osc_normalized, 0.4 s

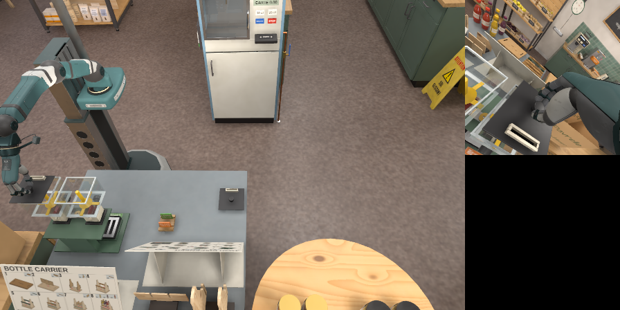R 81 -751 1164, 3 0 -100, -3 -100 0, 18, tips 15 30 124, 24 62 126, 6 63 125. Base. Camera 906 -1352 2067, -7 64 -76, 100 4 -5

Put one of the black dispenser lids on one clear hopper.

[0.023, 0.025, -0.007, 0.000, 0.000, 0.000, 0.95, -0.005, -0.007, 0.001, 0.000, 0.000, 0.000, 0.000, 0.000, 0.000, 0.000, 0.000, 0.000]
